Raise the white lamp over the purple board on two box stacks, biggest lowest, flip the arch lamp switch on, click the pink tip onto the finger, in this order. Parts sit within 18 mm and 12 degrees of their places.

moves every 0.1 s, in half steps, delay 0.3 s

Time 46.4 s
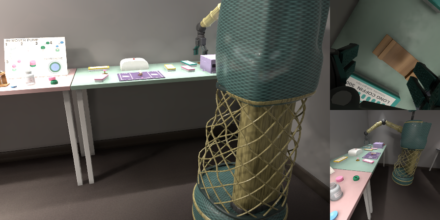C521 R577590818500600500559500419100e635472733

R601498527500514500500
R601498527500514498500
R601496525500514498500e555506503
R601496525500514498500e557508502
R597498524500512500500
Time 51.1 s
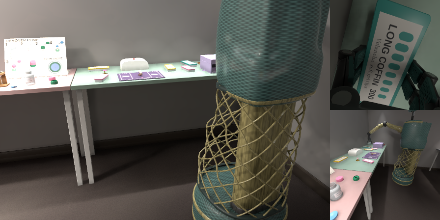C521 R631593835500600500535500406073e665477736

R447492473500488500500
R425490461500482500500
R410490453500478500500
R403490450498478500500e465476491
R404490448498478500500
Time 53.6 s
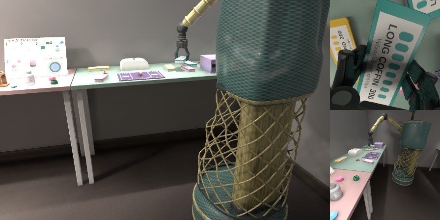C521 R529588758501600500596499473073e613453719

R424500424500476500500e448506477
R424500424500478502500e446508475
R424502424500478502500e445510474
R423510426500478500500e442518476
R421518427500478500500e438526477
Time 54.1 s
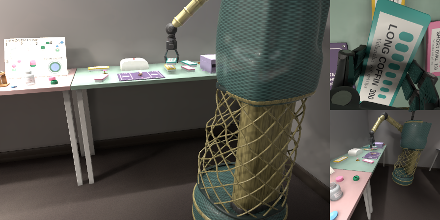C521 R510588739501600500600499493073e598454713

R420528431500478500500e438534477
R425534436500478502500e438540477
R437542447500482502500e447544481
R454546462500486502500e456544487
R476540480e474532496
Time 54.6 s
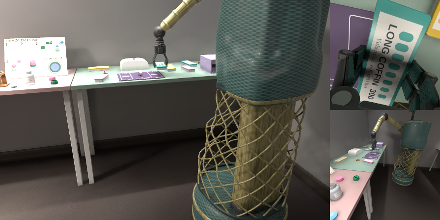C521 R489592718501600500599499514073e581460706

R493528494e488518499
R502516500e496510501
Re500504502
R500500500500500500505
R500500500
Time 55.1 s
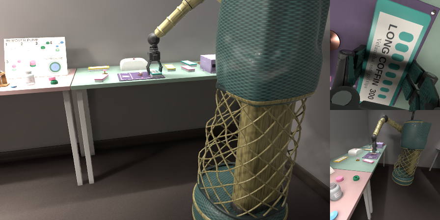C521 R478603710500600499597500525073e571470702

hold
hold
R500500500500500500522
hold
hold
hold
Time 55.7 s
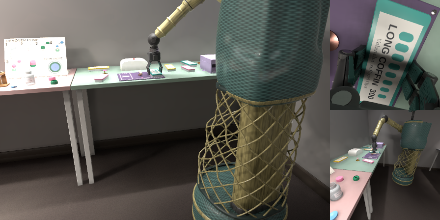C521 R479603710500600500597500525073e571470702

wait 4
R502500500
hold
hold
R500500498
hold
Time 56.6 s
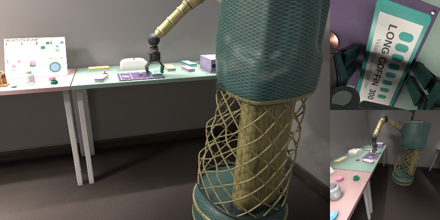C521 R479604710500600500597500525095e571470703

R500498500
R500488500
R501476502
R509460513
R518452529
R532464555500502500500e541482525
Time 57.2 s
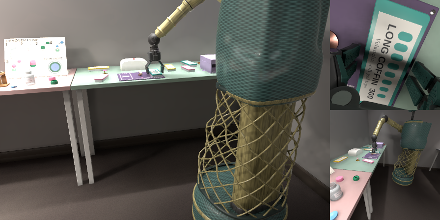C521 R479603710500600500597500525096e571469702

R544482574500504498500e549498537
R549492584500504500500
R549494584500504500500
R550492582
R549490584500504498496e547508534
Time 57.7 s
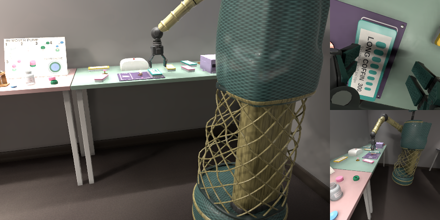C521 R485593721500600500597500523095e580464707

R549490584
R548490584500504500500
R544490574
R538490565e534508521
R527494548500502498500e525512516
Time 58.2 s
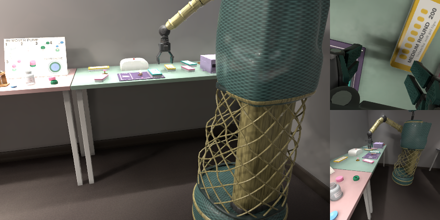C521 R499591744500600500598500520092e593465717

R518496529
R507498512502502500500
hold
hold
hold
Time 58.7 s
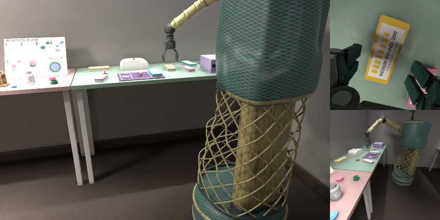C521 R508589760501600499598500518091e602468722

R496514499
R494530499
R494552499
R496566501
R496558499
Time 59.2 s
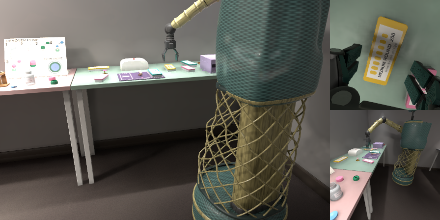C521 R508589761500600500598500518091e601468722

R498536500e494526507
R500516498
hold
R500500500
R500500500500500500470
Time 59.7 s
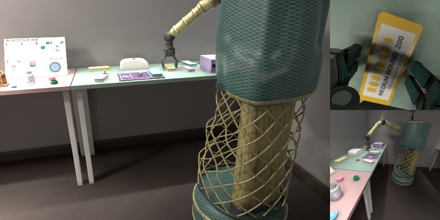C521 R507604760500600500598500517092e597477723

hold
hold
hold
hold
hold
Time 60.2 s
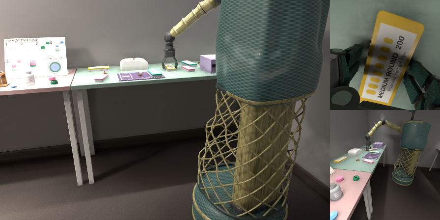C521 R507605761500600500598500517081e597478723

R500498498
R500490498
R500476500
R500458500
R500446500
R500454500
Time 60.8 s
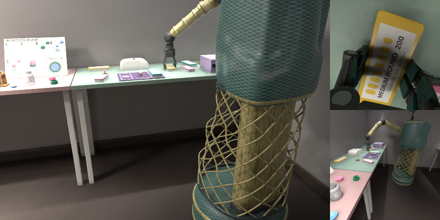C521 R507604760500600500598500517065e597477723

R498470500
R498486500
hold
hold
hold
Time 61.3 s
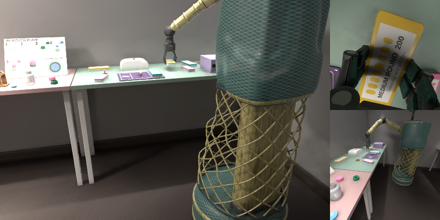C521 R507593760500600500598500517065e599470722

R493500488e500500500
R484500471e491498496
R470498447500498500500e477490484
R456498426500496500500e465484475
R447496413500496500500e456482469
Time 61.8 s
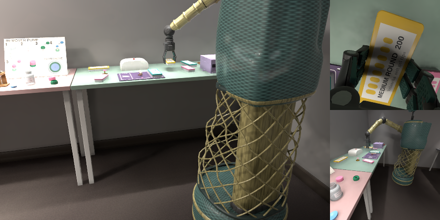C521 R506593759500600500598500517065e599470722

R445496406500496500500e453484466
R445498404500496500500e451488463
R445498406
R445496406498496501500
R446498409
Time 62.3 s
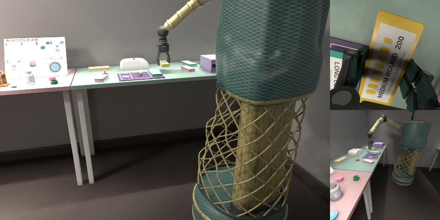C521 R493592737500600500598499521065e589466714

R455510421500496500500e456504469
R465522440
R481530469
R494528490
R500514500
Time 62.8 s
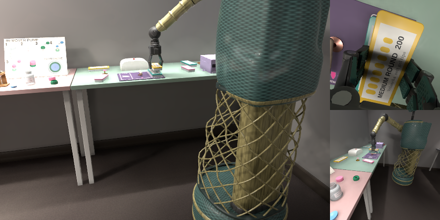C521 R479594713501600500597499524065e576464703

R500506500
hold
R502506500
R502506500500500500522
hold
hold
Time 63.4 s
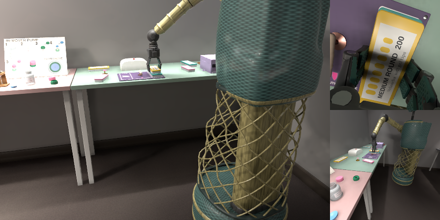C521 R478597710501600500597499524065e572467702

hold
hold
hold
hold
R500486502
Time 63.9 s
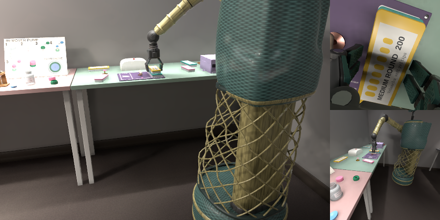C521 R478598710501600500597499524087e572467702

R501472502
R517454508
R536446519e548460516
R561454536500498500500
R581470547498496500500
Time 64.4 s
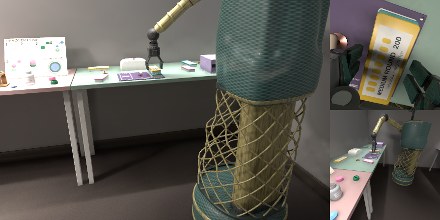C521 R478594711501600500597499524087e573465701

R589480550e576470533
R587486550500498500500e576476533
R589492550500498500500e575480531
R590496553500496500500e573482528
R590502553e571488528
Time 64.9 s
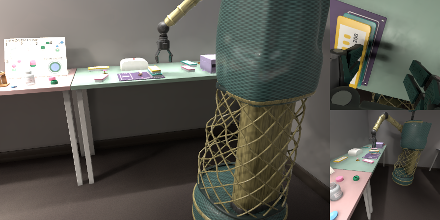C521 R498585722500600500597500526087e590454708

R591506551500498498496e570492527
R589510550e570496525
R589512550500498498500
R583516547500496500500
R574516541
